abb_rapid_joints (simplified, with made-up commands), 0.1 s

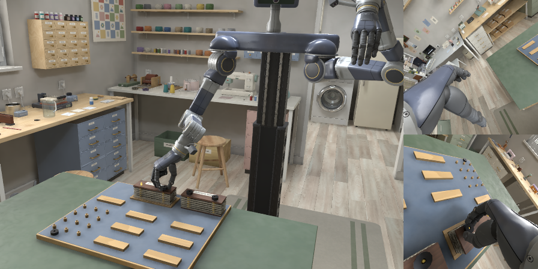R joints 43 30 -67 83 -9 -87 78, 522 -274 913, 1 0 -100, 58 -82 0, 16, tips 15 31 124, 23 61 125, 6 64 126, -10 42 57, -22 42 51. L joints 60 100 -33 91 80 -115 26, 443 324 1411, 0 0 -100, -100 0 0, 96, tips 15 12 123, 21 -106 124, 4 -106 125, -13 -107 122, -28 -104 102. Torso joints 717. Base. Camera 1597 274 1482, -90 -34 -29, -36 93 3
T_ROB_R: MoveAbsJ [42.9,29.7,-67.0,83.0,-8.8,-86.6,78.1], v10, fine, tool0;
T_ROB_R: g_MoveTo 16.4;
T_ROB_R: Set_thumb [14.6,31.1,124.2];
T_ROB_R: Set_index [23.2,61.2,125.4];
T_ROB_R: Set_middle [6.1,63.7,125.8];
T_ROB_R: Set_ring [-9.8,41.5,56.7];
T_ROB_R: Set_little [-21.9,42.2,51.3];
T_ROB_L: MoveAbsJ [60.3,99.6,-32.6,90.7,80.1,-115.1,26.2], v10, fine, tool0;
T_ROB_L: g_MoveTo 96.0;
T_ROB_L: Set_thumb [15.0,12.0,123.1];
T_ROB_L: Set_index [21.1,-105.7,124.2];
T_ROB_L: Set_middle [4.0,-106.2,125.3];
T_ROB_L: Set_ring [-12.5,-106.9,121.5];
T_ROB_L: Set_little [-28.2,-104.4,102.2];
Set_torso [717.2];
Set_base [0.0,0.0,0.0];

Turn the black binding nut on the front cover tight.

T_ROB_R: MoveAbsJ [31.9,33.3,-59.6,75.7,-8.4,-97.1,93.7], v500, fine, tool0;
T_ROB_R: g_MoveTo 1.9;
T_ROB_R: Set_thumb [15.6,40.1,122.2];
T_ROB_R: Set_index [23.2,57.2,124.4];
T_ROB_R: Set_middle [5.8,57.2,123.8];
T_ROB_R: Set_ring [-9.8,42.4,55.8];
T_ROB_R: Set_little [-21.6,42.2,51.1];
T_ROB_L: MoveAbsJ [60.4,99.7,-32.5,90.7,80.2,-115.3,26.2], v10, fine, tool0;
